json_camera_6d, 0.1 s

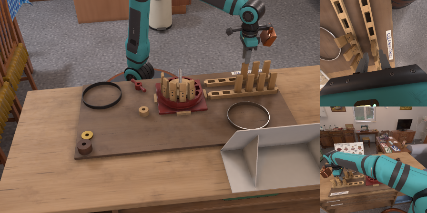R 383 -214 1578, 4 75 66, -9 -66 75, 30. Camera 1049, -4 -75 -66
{"arm": {"position": [0.383, -0.214, 1.578], "rotation": [-0.995, 0.092, -0.036, -0.088, -0.657, 0.749], "gripper": 0.030}}

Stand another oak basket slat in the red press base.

{"arm": {"position": [0.383, -0.205, 1.586], "rotation": [-0.995, 0.091, -0.036, -0.087, -0.657, 0.749], "gripper": 0.030}}
